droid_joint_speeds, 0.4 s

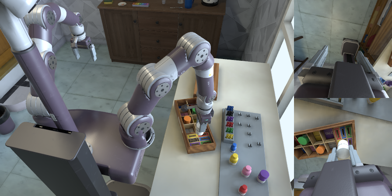R joints 46 33 22 112 -1 13 24, 293 -426 151, 0 0 -100, -93 -37 0, 39. L joints 7 34 -6 97 0 55 -7, 493 244 338, 0 0 -100, 0 -100 0, 94. Torso joints 810. Base. Camera -395 -399 1045, 66 23 -72, 26 -96 -7

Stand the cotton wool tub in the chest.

[-0.46, 0.13, 0.04, -0.10, -0.03, -0.08, 0.47, 0.69, 0.00, -0.01, 0.00, 0.01, 0.00, 0.00, 0.00, 0.00, 0.000, 0.000, 0.000, 0.000]
